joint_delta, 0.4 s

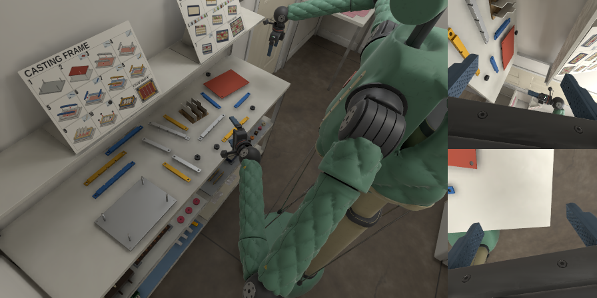R joints 9 87 -32 104 81 -68 17, 566 -684 1043, 0 0 -100, 0 -100 0, 110. L joints 8 48 -57 132 -15 -26 -41, 508 28 1038, 66 -70 -28, 20 -20 96, 110. Torso joints 941. Base. Camera 255 908 2027, 19 -60 -78, -90 -43 12

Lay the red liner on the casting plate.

R500504500510497499510500 L493506507502497508505500 B515435419
